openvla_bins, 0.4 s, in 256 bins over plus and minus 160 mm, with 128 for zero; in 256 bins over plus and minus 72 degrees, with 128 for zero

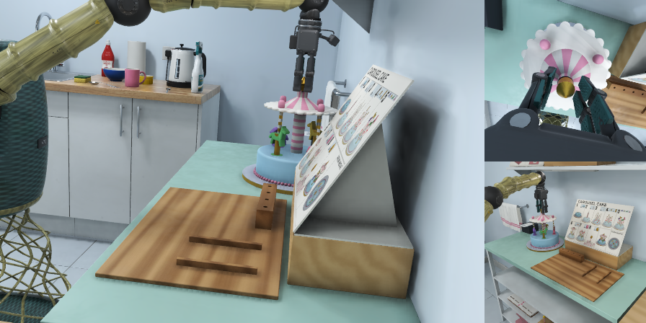R 170 -214 1378, -8 96 25, -16 24 -96, 44. Base. Camera 1244, 8 -96 -25

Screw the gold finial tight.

128 128 128 134 50 107 99 128 128 128
